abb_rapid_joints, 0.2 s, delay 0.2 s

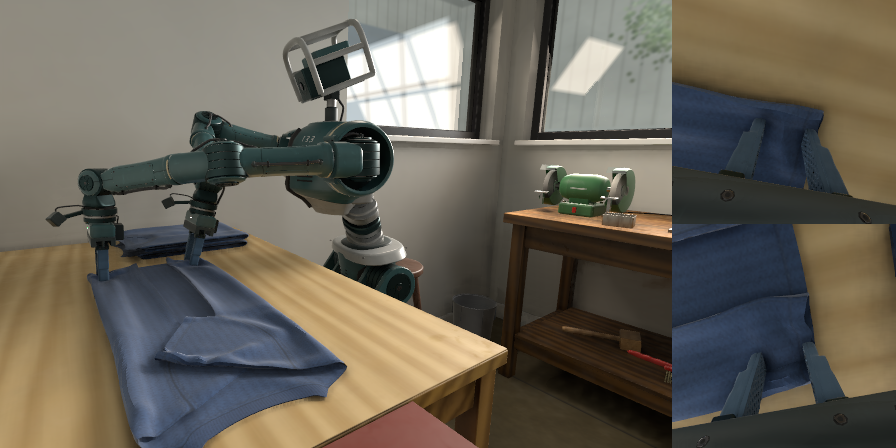R joints 108 8 -120 105 -96 57 86, 427 13 818, 26 5 -96, 20 -98 0, 39. L joints 89 1 -105 37 -81 78 -132, 623 60 817, 5 1 -100, 21 -98 0, 38. Torso joints 307. Base. Camera 476 1060 1101, -40 -90 -19, -92 40 1
T_ROB_R: MoveAbsJ [107.9,8.5,-120.4,105.0,-95.7,57.4,86.0], vmax, fine, tool0;
T_ROB_R: g_MoveTo 38.6;
T_ROB_L: MoveAbsJ [88.8,0.7,-104.6,36.6,-80.7,78.4,-132.3], vmax, fine, tool0;
T_ROB_L: g_MoveTo 37.9;
Set_torso [306.8];
Set_base [0.0,0.0,0.0];

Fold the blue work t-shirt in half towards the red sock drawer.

T_ROB_R: MoveAbsJ [107.3,7.7,-120.3,104.1,-95.5,57.4,86.0], vmax, fine, tool0;
T_ROB_R: g_MoveTo 29.9;
T_ROB_L: MoveAbsJ [88.4,1.2,-104.7,36.7,-80.7,78.6,-132.8], vmax, fine, tool0;
T_ROB_L: g_MoveTo 30.0;
